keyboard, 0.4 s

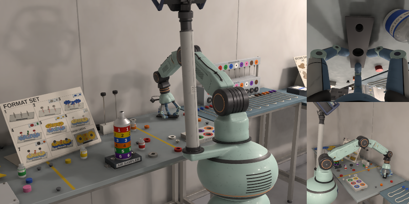R 89 679 2065, 20 98 -6, 72 -11 68, 40, tips 0 -30 133, 24 16 133, -21 13 131. Base. Camera 1539, -1 27 96, 100 2 0

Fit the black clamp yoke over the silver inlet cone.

> r27 x15 index 1 -1 -1
